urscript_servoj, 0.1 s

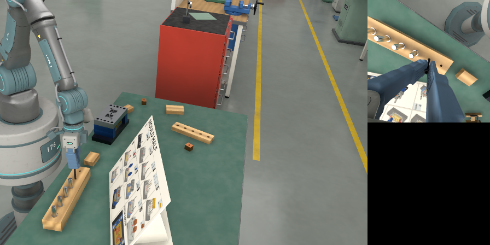R joints 29 19 128 -8 29 -40, 395 -223 99, 2 -9 -100, -29 95 -9, 5. Torso joints 195. Base. Camera 906 -1093 924, -14 83 -53, 97 23 11
servoj([0.5124, 0.3354, 2.2308, -0.1319, 0.5119, -0.6899])
rq_move(241)
set_torso([0.195])
set_base([0.000, 0.000, 0.0000])

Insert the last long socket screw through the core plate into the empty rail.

servoj([0.4479, 0.2207, 2.2441, -0.1171, 0.6211, -0.6459])
rq_move(255)
set_base([0.000, 0.000, 0.0002])
